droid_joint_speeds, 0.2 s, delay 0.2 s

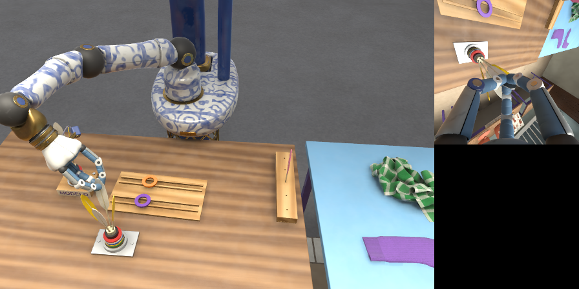R joints 52 75 91 51 -42 92 -61, 632 -123 233, 11 60 -79, 38 71 59, 0, tips 0 -7 145, 6 3 145, -7 4 146. Torso joints 571. Base. Camera 1155 207 885, -72 -5 -69, -7 100 1

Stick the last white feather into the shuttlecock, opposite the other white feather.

[0.01, 0.02, -0.01, 0.02, 0.00, -0.02, -0.01, 1.00, 0.000, 0.000, 0.000, 0.000, 0.000, 0.000, 0.000, 0.000, 0.000, 0.000, 0.000, 0.000, 0.00]
